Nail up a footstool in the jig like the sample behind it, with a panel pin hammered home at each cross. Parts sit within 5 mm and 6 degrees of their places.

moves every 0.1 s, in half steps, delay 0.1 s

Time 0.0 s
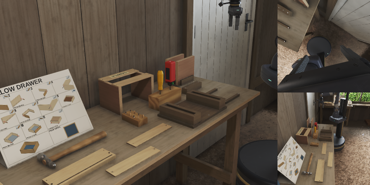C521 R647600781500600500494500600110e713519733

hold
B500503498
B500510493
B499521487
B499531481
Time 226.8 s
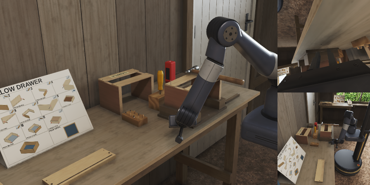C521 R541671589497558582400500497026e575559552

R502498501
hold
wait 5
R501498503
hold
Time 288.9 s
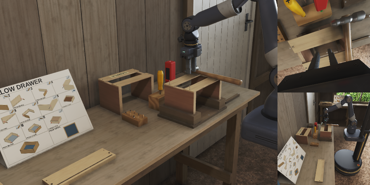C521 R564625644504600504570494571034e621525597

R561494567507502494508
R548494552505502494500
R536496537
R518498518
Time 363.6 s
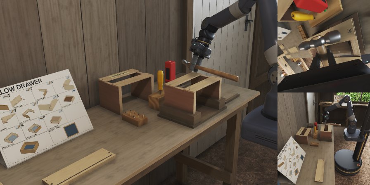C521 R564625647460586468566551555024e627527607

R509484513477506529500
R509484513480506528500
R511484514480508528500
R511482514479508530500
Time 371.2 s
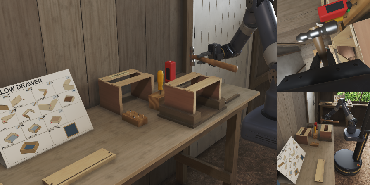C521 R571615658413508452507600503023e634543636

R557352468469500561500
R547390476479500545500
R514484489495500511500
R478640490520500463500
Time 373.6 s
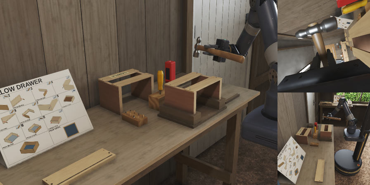C521 R577607653413487453489599494023e637542635

R506462501498500510500
R532288513468500553500
R529332509476498542500
R505490498499498502500
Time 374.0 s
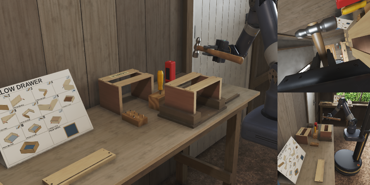C521 R579596654415476453479597489023e638541634

R477666489524500454500
R470726484534500438500
R499516497504500497500
R529298514471500552500
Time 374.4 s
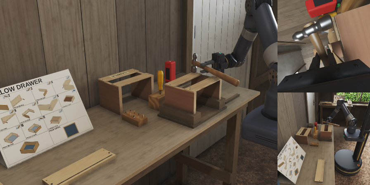C521 R575625652412505452504600503026e635547640

R532308511472500549500
R512450499493500514500
R480634491519500465500
R466744484536500433500
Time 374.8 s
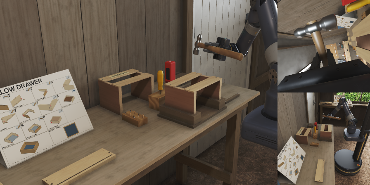C521 R578602654414481453483598491023e638541634

R492570494511500481500
R523324511477500544500
R514354527483500532500
R477532535512498479500
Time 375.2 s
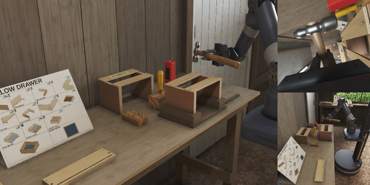C521 R577603655413485453486599493023e637543636

R468590531518500467500
R488540512510500485500
hold
hold
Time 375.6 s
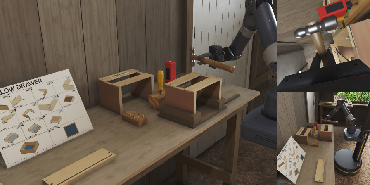C521 R573616659412502452502600501023e635546638

hold
hold
R526422473489500528500
R547360452479500550500
R538394463485500537500
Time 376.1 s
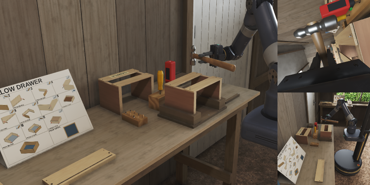C521 R574610657412494452495600497023e636544637

R509488486497500507500
R478642490520500463500
R467746482537500431500
R492572494512498479500
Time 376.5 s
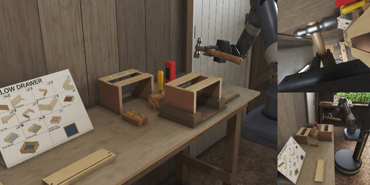C521 R577610652412491453491600496023e637543636

R525318512473500547500
R534294512468500553500
R518418500490498522500
R486598493513500473500
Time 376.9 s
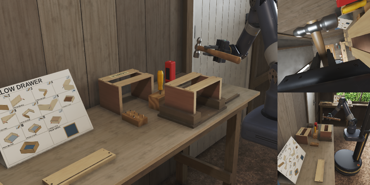C521 R579599653414479453481598491023e638541633

R466744484537502431500
R486616491520500467500
R521352508481500540500
R533282514465498554500
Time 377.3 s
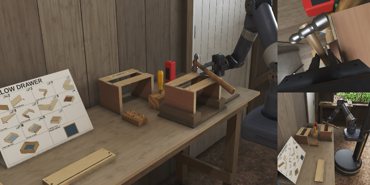C521 R575625651412506453503600506025e635546639

R522384504484498530500
R492562494508500484500
R467728485534500438500
R479662488
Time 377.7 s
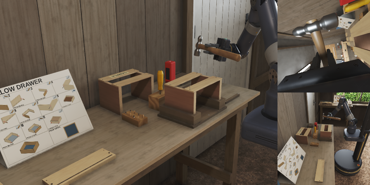C521 R577612652412493453493600497023e635546639

R515400505488500525500
R533280514466500557500
R526358506480498537500
R497522496503500493500
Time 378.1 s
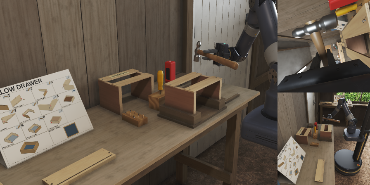C521 R578602652413482453484598493023e637541634

R470698488528502445500
R473698487529500448500
R506458501494498513500
R532288513465500554500
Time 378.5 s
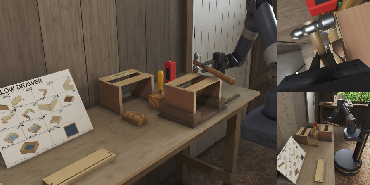C521 R575626651412507452504600506026e635547640

R531332510475498543500
R505484498498498504500
R474666490524502454500
R470726484534502438500
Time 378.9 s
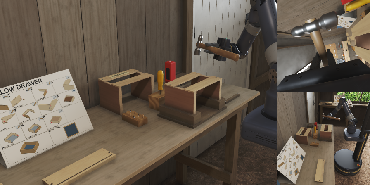C521 R579601653414481453483598492023e638541634

R500516496504500497500
R529298514471500552500
R532310511471498548500
R512448499494498513500
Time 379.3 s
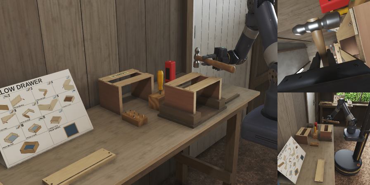C521 R577607653413486453487599494023e637543636

R480634491520500463500
R466742484536500433500
R492568494511500481500
R524328514477500544500
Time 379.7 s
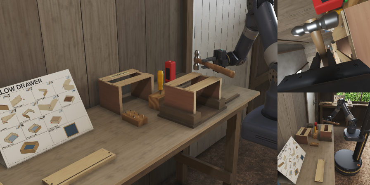C521 R575625651412506452505600503026e635547640

R511354532480500533500
R475526543511498481500
R464582538517500468500
R484536515509500486500
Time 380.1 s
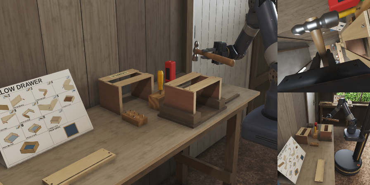C521 R575611657412496452496600499023e636544637

hold
hold
hold
hold
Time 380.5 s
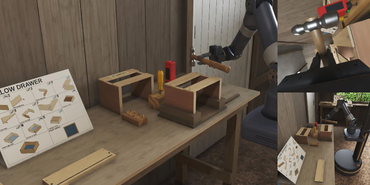C521 R572616659412503452503600502023e635546638

R511494485502510501500
R524492469502518501500
R536490453502526501500
R539490446502532501500
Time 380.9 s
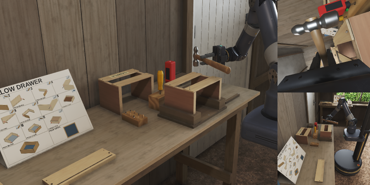C521 R577615654407503464503600502023e639540632

R544488441502534501500
R543488443502532501500
R535490455500526500500
R524494467500516500500
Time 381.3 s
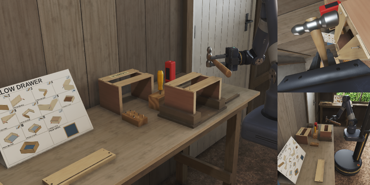C521 R585613643401503486503600502023e644533623

R513496482502508501500
hold
hold
hold
